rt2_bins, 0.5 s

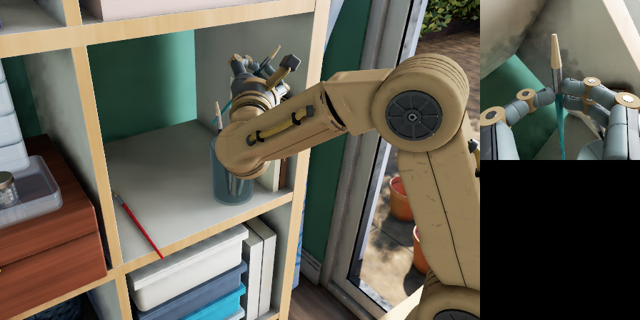R 24 -420 276, -67 -73 12, -65 50 -57, 5, tips 0 -11 108, 10 8 109, -10 8 109. Camera 440 102 514, -50 -69 -53, -82 57 3

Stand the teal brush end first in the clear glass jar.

0 116 137 119 152 167 143 251 128 128 128 128 128 128 128 128 128
